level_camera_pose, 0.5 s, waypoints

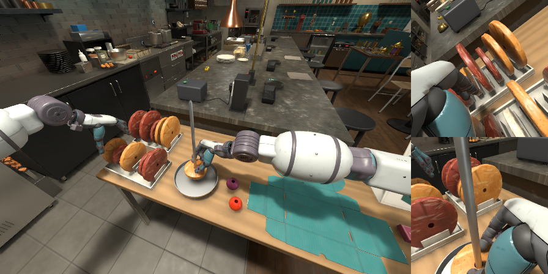R -40 505 396, -54 82 -19, -33 0 94, 21, tips 23 30 153, 22 88 154, 9 54 91. L -426 462 502, 0 100 1, -44 1 -90, 119, tips 22 13 152, 30 -129 154, 6 -130 154. Base. Head 6 41. Camera 624, 0 66 75, 100 0 0
R490626349446582481467500594021t500500500i500500500m500500500 L394616376500600501456501410119t500500500i500500500m500500500 B500500500 E500500

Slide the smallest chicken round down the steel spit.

R492623350446582481467500594035t497488501i499507501m500500502 L394619376i500499500 E501500
